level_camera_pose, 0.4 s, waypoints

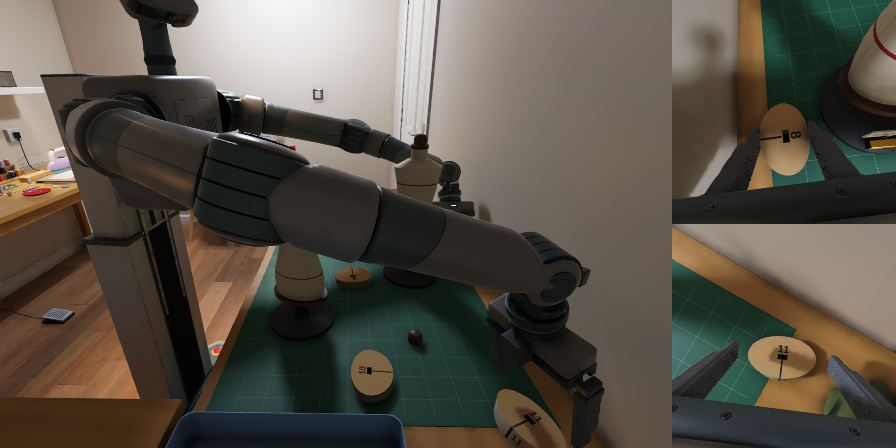R 306 456 365, 27 96 9, 34 0 -94, 128. L 350 491 880, -1 83 -56, -100 0 1, 65. Base. Camera 528, -1 40 92, 100 2 0
R576614341527596509534500406128 L587623470499583444400500501065 B500500500

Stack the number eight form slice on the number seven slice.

L585584477508590458402500482055
